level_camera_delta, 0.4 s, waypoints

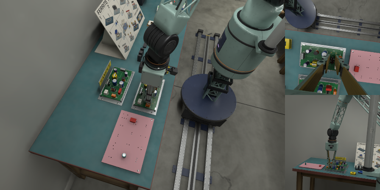R 86 724 467, 0 100 0, -27 0 -96, 23. Base. Camera 772, 6 84 55, 100 -7 0

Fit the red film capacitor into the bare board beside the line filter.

R500492500500500500500 B500500500
